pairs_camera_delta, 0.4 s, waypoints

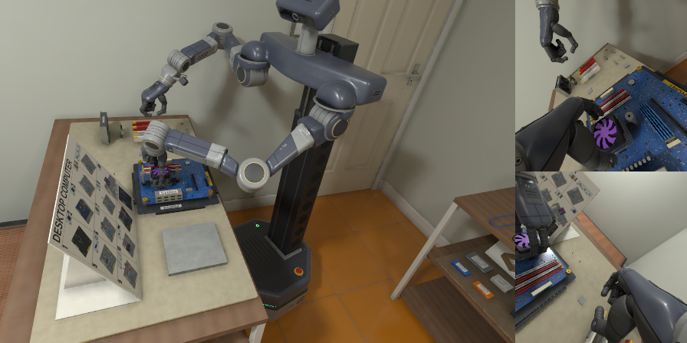R -411 -219 1263, -14 80 58, -80 25 -54, 9, tips 17 30 107, 18 65 108, 7 43 74, -10 41 66, -21 39 59. L -347 -6 1125, -14 80 58, 36 59 -73, 71, tips 15 -3 124, 23 -89 125, 6 -89 126, -10 -41 63, -22 -39 57. Base. Camera 797, 14 -80 -58

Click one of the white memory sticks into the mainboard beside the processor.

R: position x=+0 y=+0 z=+0 grip=+1 thumb thumb_x=+0 thumb_y=+0 thumb_z=+0 index index_x=+0 index_y=+1 index_z=+0 middle middle_x=+0 middle_y=+0 middle_z=+0 ring ring_x=+0 ring_y=+0 ring_z=+0 little little_x=+0 little_y=+0 little_z=-1 | L: position x=+3 y=-16 z=-11 grip=-2 thumb thumb_x=+0 thumb_y=-1 thumb_z=+0 index index_x=+0 index_y=+1 index_z=+0 middle middle_x=+0 middle_y=+1 middle_z=+0 ring ring_x=+0 ring_y=+1 ring_z=+3 little little_x=+1 little_y=+0 little_z=+2 | base forward=+0 left=+0 turn_left=+0.0
